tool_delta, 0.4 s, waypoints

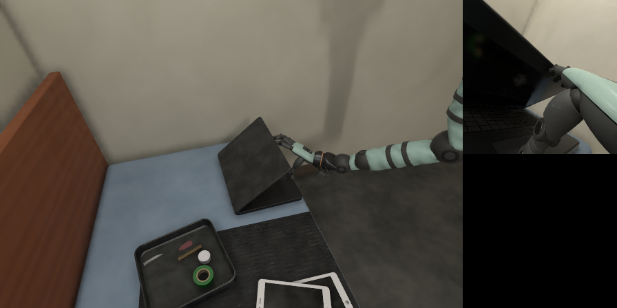R 124 748 819, -81 57 16, -46 -78 43, 96, tips 18 -39 106, 29 129 106, 5 133 105, -19 133 102, -45 125 81. Base. Camera 828, -6 65 76, 100 9 0

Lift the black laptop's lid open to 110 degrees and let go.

R502499510493499491500t483485477i502515485m500500500r500500500l500500500 B500500500
